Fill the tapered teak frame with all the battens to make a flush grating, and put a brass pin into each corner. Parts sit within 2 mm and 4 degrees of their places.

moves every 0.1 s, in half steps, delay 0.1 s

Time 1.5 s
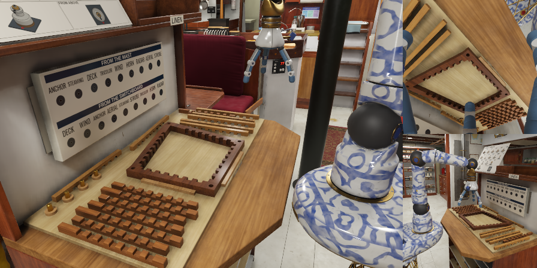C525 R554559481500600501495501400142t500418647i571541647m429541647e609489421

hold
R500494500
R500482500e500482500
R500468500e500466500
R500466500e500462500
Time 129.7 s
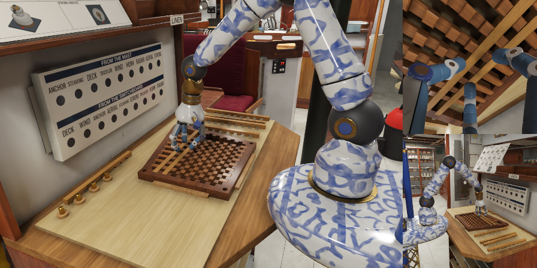C525 R489607457488599504403487521043t500485646i533520646m471517647e554494428

R558488590499446496500
R559492591499444496500
R558492593502444496500m499500500
R558494593503444495500
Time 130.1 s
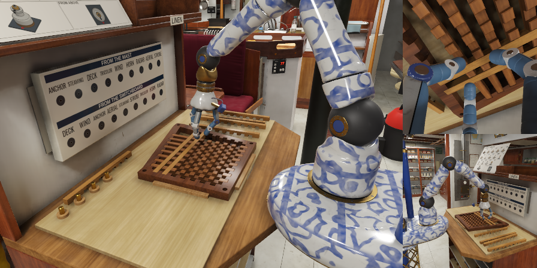C525 R501605475491600499402491482041t500485646i531518646m470517647e563495438

R558494590503446495500e534524550
R558498590503446495500
R559500591502446496500
R559500591503444495500
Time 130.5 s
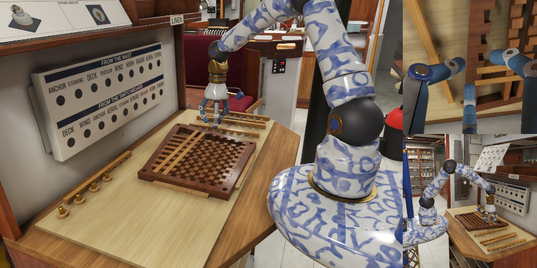C525 R513604494495600497416494446042t500485646i531518646m469517647e570500449

R558500590505444496500
R558504590505446496500
R557510588505448496500
R552514579505452496500
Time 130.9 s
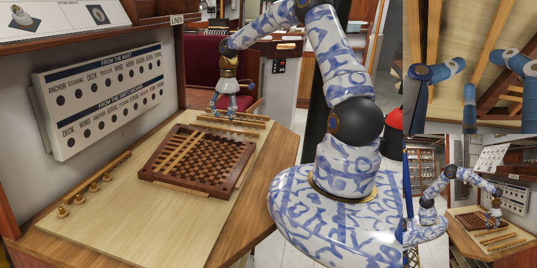C525 R526605513499600497443497418042t500485646i531518646m469517647e576507458

R534520552504468499500
R516524525504484499500
R504518507
hold
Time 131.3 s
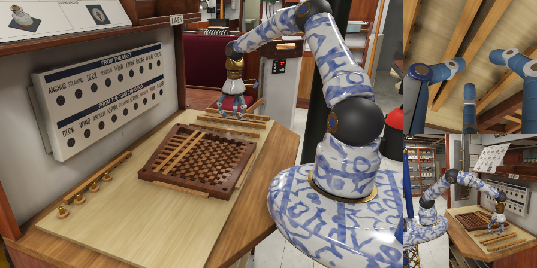C525 R532609522501600499461500408042t500485646i531518646m469517647e579513464

hold
hold
R500500500
R500502500
R500508500
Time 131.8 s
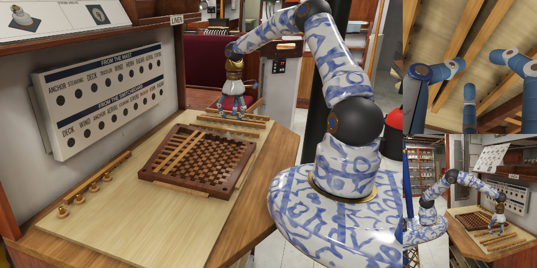C525 R532610523501600500461500408042t500485646i531518646m469517647e579514464

R499516498
R499520498
R499518498
R497510497
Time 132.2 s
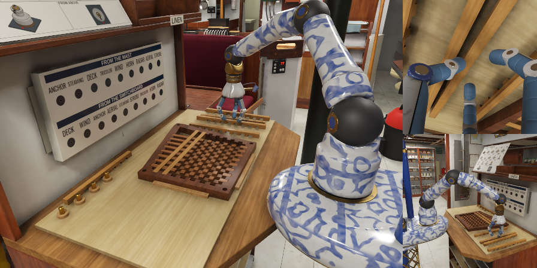C525 R532613522501600500461500408042t500485646i531518646m469517647e578515465

R496504493
R495500488
R495500488t500499501
R497500497
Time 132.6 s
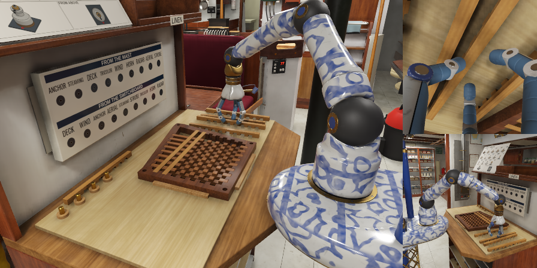C525 R531614521501600500461500408042t500485646i531518646m469517647e578514465

R501500504t500498502
hold
hold
Rt500501499
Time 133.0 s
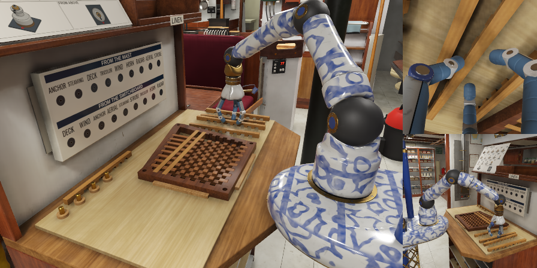C525 R531614521501600500461500408043t500483648i531518646m469517647e578514465

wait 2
R500500500500502500500
R500504500500506500500
R500510500
R500514497
hold
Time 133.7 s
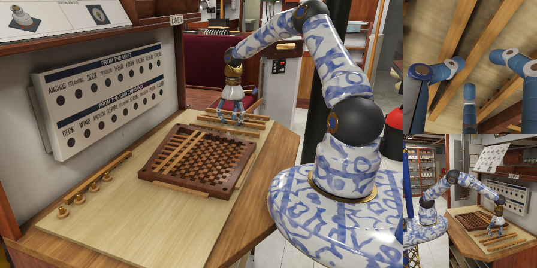C525 R531615521501600500458500409042t500484647i531518646m469517647e578515465

hold
hold
Rt500508500i498499501m501500500
hold
Ri498499500
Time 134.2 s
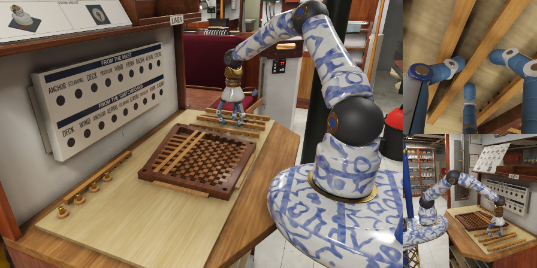C525 R531616521501600500459500409041t500485647i531518646m469517647e578515465

Rt500506498i499498499m501499500
Rt500507497i498497499m502498500
Rt500508496i498495499m503497500
Rt500509496i497494499m503495500
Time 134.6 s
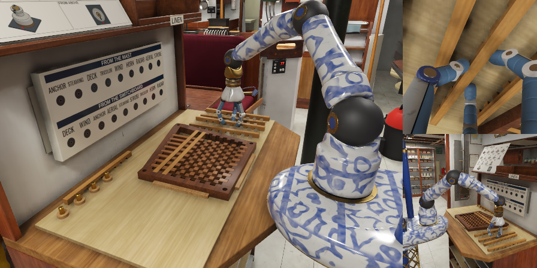C525 R531616521501600500458500409037t500491647i530519647m470519647e578515465

Rt500509495i497493498m504494499
Ri496491498m503492498
hold
hold
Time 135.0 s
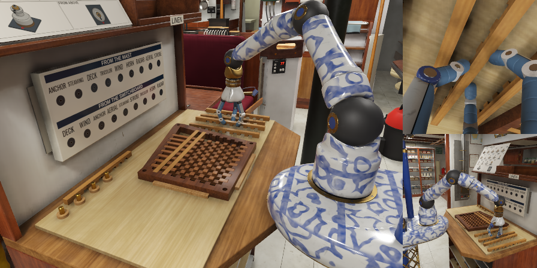C525 R531616521501600500458500409036t500491647i530517646m471518647e578515465

R500482500
R496466495500502500500
R484456472498518501500
R469456442498536501500
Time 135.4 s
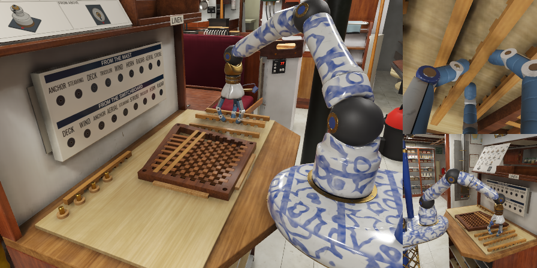C525 R531612520501600500457500410036t500491647i530517646m471518647e578514464

R458466420500550500500
R451478408500558500500
R449488402498562501500
R449490402498562501500
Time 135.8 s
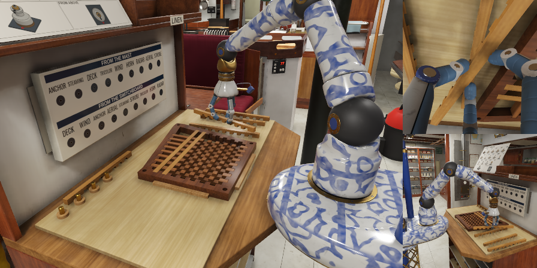C525 R521605503500600500427500432036t500491647i530517646m471518647e573504454

R449492402498562501500
R449494402498562501500e473474452
R447496401498564501500
R447498401501564502500
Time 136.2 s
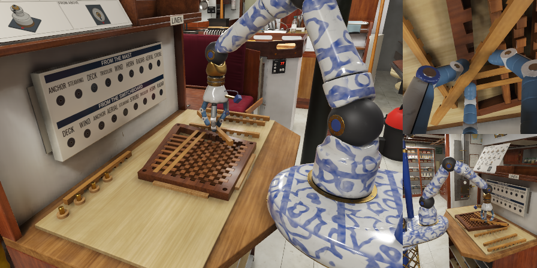C525 R511604483499600501405499470036t500491647i530517646m471518647e567497443

R447500403501562502500
R449502402500562500500
R451504405498562501500
R453508414500556503500
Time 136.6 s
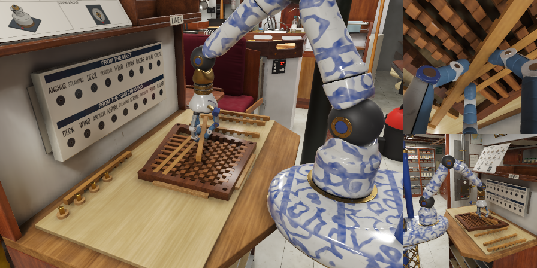C525 R499604463499600503401498514036t500491647i530517646m471518647e560493432

R468516438500540500500
R482518466500522500500
R492514488498510501500
hold
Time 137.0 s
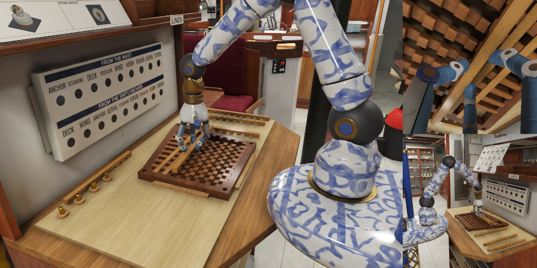C525 R493607452499600504408498539036t500491647i530517646m471518647e554493427

R500500500
hold
hold
R498502501500500497500
R497506500500502494500
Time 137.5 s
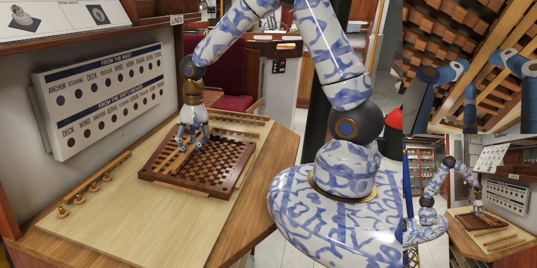C525 R493608451499600503408498539036t500491647i530517646m471518647e554493427

R497508500499502496500
R500510500
R500508497
R499506496
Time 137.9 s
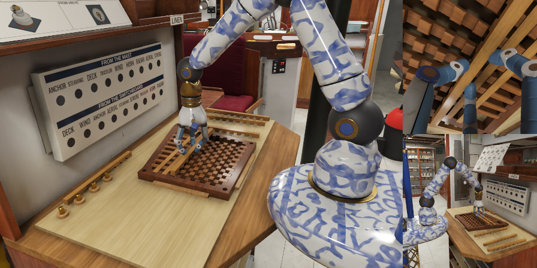C525 R493610451501600503408500540036t500491647i530517646m471518647e552495428

R497506497498500501500
R500508500497500503500
R498512501
R497512503497500500500
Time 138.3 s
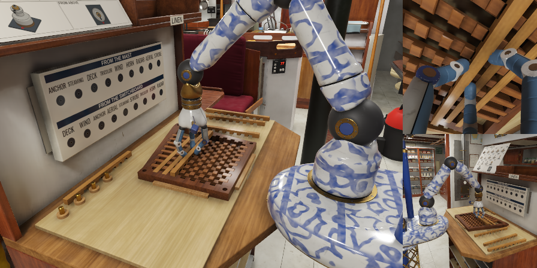C525 R493611451500600501408500540036t500491647i530517646m471518647e551495429

hold
R498502501t500502499i500501500m500499500
Rt500504499i500502501
Rt500506498i500503501m499500500
Rt500508497m500499500
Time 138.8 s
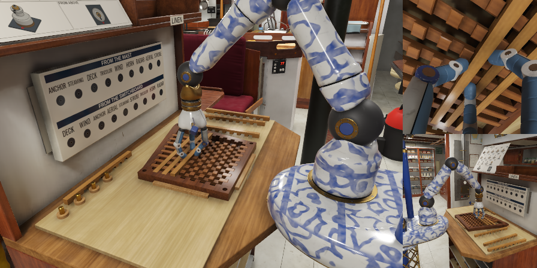C525 R492612451501600500408500540037t500490648i529518647m470518647e550496430

Rt500497498
Rt500492498
Rt500491497i501500500m500497500
Rt500490498
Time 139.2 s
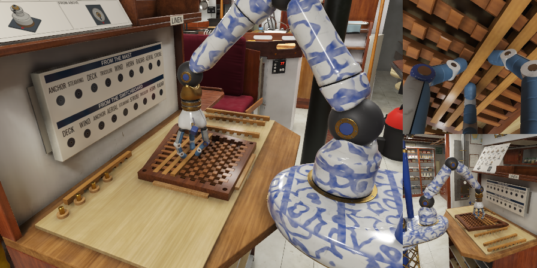C525 R492612451500600500408500540039t500486646i529517647m470517647e550496430

Rt500496501m501500500
Rt500500503m500501500
Ri502502500
Rt500503501i502503499m500501500
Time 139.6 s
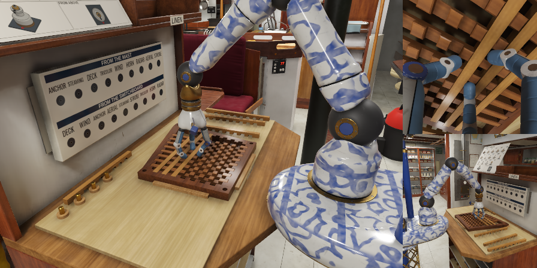C525 R492613451500600500408500540043t500480647i529517647m470517647e550496430

hold
Rt500501500i502504500
Ri501504501
Ri501504502
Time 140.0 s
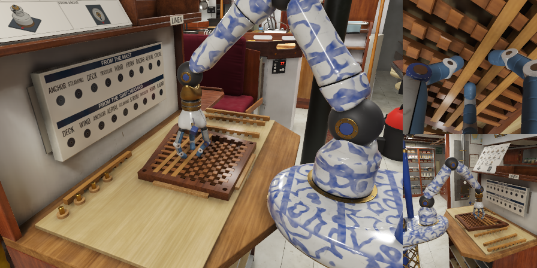C525 R492613451501600500408500540042t500482647i530518646m470517647e550496430

Ri500504503
hold
hold
R501488507500498500500
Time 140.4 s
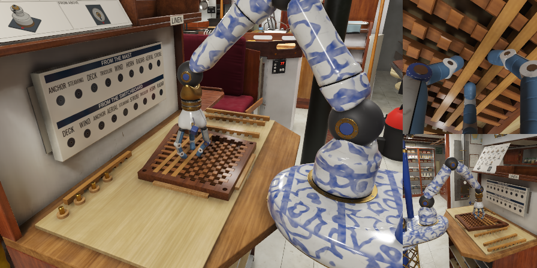C525 R492612451500600500408500540041t500482647i529518648m470517647e551496430

R507476518500492500500i501504500
R520472546500478500500i501503498
R536478574500466500500i501499498
R546482592500458500500t500501500i501497499m499500500
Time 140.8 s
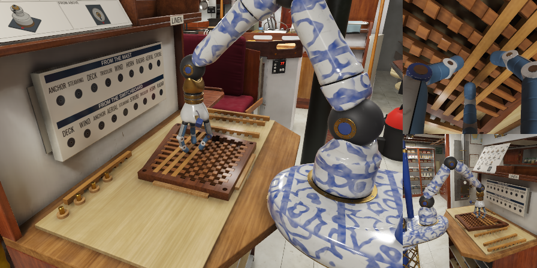C525 R495608457500600500405500530043t500482647i530521647m470517647e553495430

R550486596500454500500t500502500
R550490599500452500500e537512547
R551492601500452500500e537516550
R551494601500454500500e536518548
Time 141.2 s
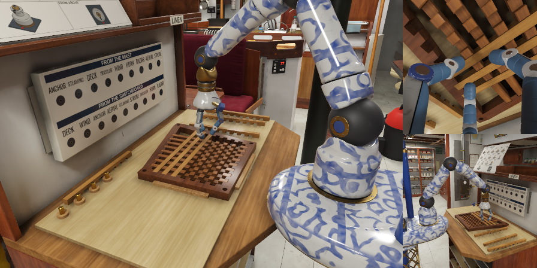C525 R506605478500600500400500497042t500484647i531518647m470517647e561496439

R551494598500454500500
R550496599501452502500
R550496599501452502500t500500499
R551496601502452499500
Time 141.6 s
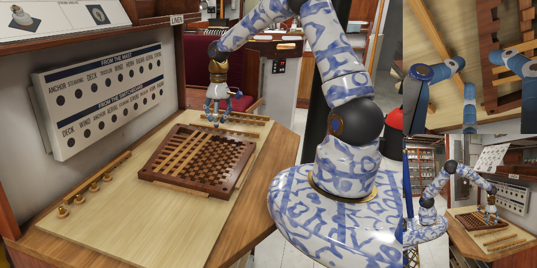C525 R516605498500600499407499464042t500484647i531518647m470517647e568501449

R550498599502454499500
R550500599502452499500
R551500598501452502500
R553502599501452502500
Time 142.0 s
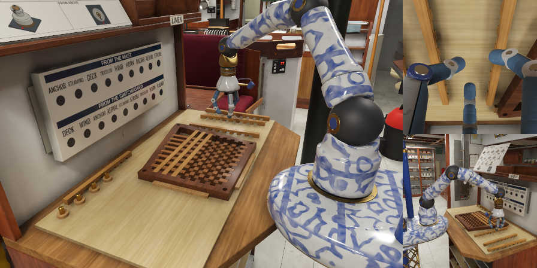C525 R527604519501600499424500435042t500484646i531518647m470517647e574509459

R551504601503454500500
R547510596503456500500
R545514587502458499500
R532522559502470499500
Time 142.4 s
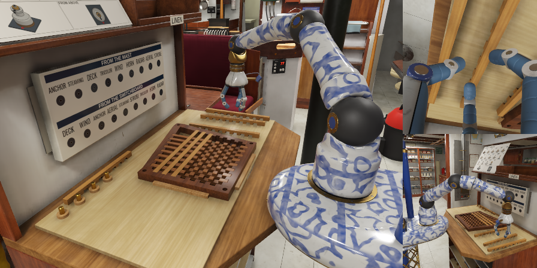C525 R538606539500600499449499414042t500484646i531518647m470517647e577521470

R513526531503486500500
R502518512503494500500
R500506503
hold
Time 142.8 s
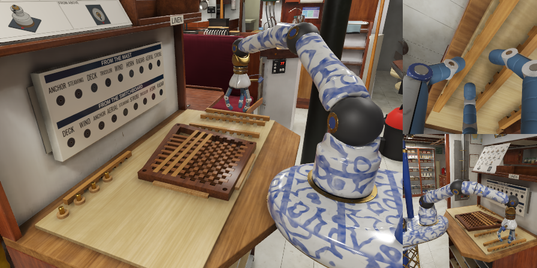C525 R541610545501600499459500409042t500484646i531518647m470517647e577530474

hold
hold
R499508498
R500516497
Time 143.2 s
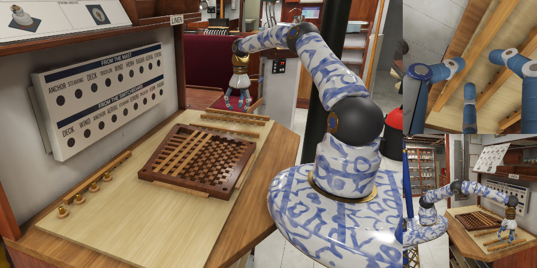C525 R541610545501600500459500409042t500484646i531518647m470517647e577530474

R499522498
R500522500
R500522500
R500518500
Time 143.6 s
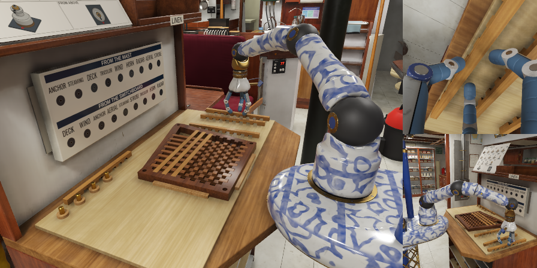C525 R541614545501600500459500409042t500484646i531518647m470517647e577531475

R500510500
hold
hold
Rt500508500i499499500m501500500
hold
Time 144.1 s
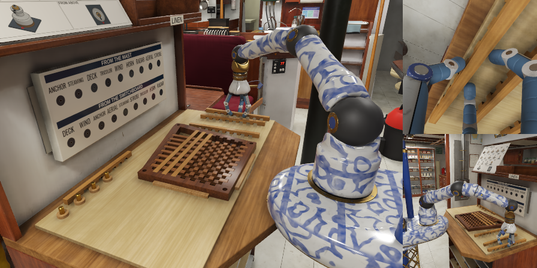C525 R541616545501600500459500409041t500485646i531518647m470517647e577532475

hold
Rt500505500i499499500m501499500
Rt500506499i498497499m501497499
Rt500508498i497496499m501496499
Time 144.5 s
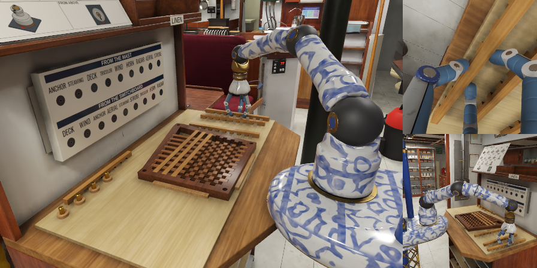C525 R541616545501600500459500409037t500491648i530519647m470519647e577532475

Rt500508496i497494498m502495498
Rt500508495i496493498m502493498
Rt500508493i496492498m502492498
hold
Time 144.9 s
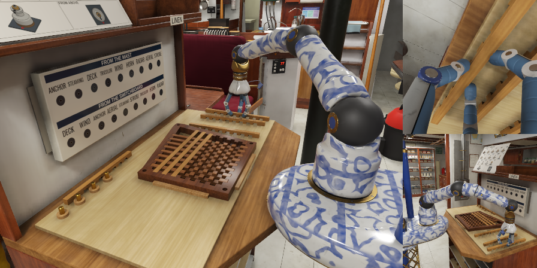C525 R541616545501600500459500409036t500492647i529518646m470518646e577532475

hold
hold
R500482500
R498464494500502500500
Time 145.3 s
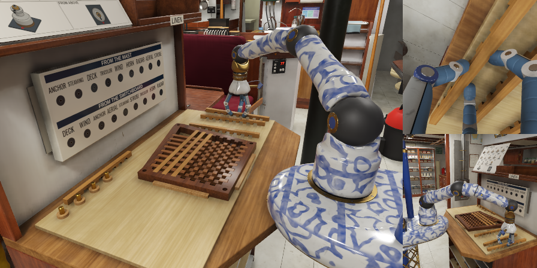C525 R541616545501600500459500409036t500491646i529518646m470517646e577532475

R486456468500514500500
R473460437500528500500e510436465
R463468410500540500500
R460480400498546501500
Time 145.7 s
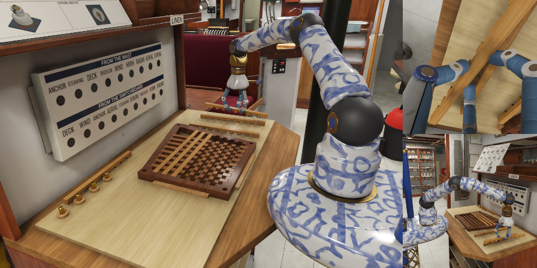C525 R537608536501600500447501415036t500491646i529518646m470517646e578523471

R457488397498548501500
R455492394498546501500
R455492391498548501500
R456494393498548501500
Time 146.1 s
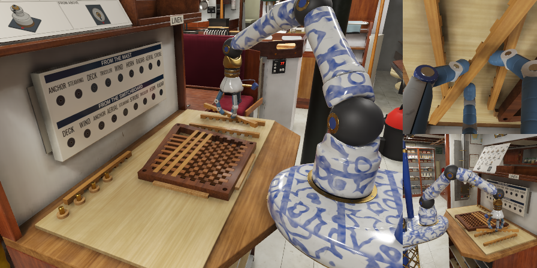C525 R528605515500600501422500438036t500491646i529518646m470517646e576508459

R456494396498548501500
R456496396498548501500
R456496396498548501500
R458498394498546501500
